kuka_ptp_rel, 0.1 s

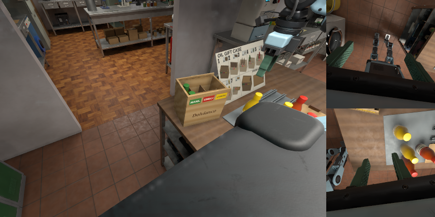R joints 45 112 -26 104 -70 97 -3, 275 -576 1195, 0 -1 -100, 12 -99 1, 47. L joints 137 22 -84 76 -59 116 -117, 414 122 1383, 0 0 -100, 0 -100 0, 110. Torso joints 508. Base. Head -33 44. Camera 95 -44 1437, 60 -39 -70, -54 -84 0

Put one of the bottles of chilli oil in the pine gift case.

R: PTP_REL {A1 2.86, A2 2.91, A3 -4.87, A4 -0.53, A5 0.85, A6 -1.25, A7 -1.81}
R: GRIP(46.5)
